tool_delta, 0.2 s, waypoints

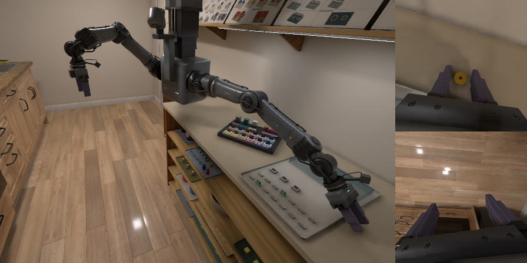R -579 339 1025, 0 100 0, 66 0 -75, 94. L 554 547 431, 45 64 -62, -81 0 -58, 40. Base. Camera 572, 2 47 88, 100 -5 0

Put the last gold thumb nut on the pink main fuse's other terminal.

R500500500 L497500502500500500500 B500500500
